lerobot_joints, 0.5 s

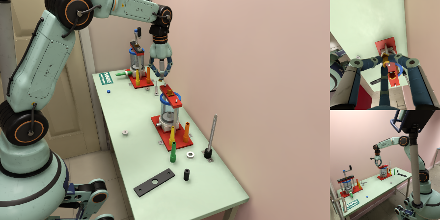R joints -22 16 81 -8 69 69, 496 170 230, 4 -4 -100, 70 -71 6, 19, tips 0 -15 145, 17 7 146, -17 8 146. Torso joints 107. Base. Camera 158 -691 741, 31 73 -60, 93 -36 3
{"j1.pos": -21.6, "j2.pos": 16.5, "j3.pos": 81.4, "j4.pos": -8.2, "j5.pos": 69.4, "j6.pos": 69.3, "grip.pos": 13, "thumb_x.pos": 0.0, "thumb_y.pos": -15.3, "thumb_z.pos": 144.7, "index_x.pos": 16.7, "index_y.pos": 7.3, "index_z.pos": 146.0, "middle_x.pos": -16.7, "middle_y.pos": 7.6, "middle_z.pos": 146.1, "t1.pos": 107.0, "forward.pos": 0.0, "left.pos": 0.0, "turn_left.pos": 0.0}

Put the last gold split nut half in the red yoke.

{"j1.pos": -13.7, "j2.pos": 15.7, "j3.pos": 81.0, "j4.pos": -6.0, "j5.pos": 72.4, "j6.pos": 102.8, "grip.pos": 3, "thumb_x.pos": 0.0, "thumb_y.pos": -15.3, "thumb_z.pos": 144.2, "index_x.pos": 10.3, "index_y.pos": 6.1, "index_z.pos": 143.7, "middle_x.pos": -10.2, "middle_y.pos": 6.3, "middle_z.pos": 143.7, "t1.pos": 107.0, "forward.pos": 0.1, "left.pos": 0.0, "turn_left.pos": 0.0}
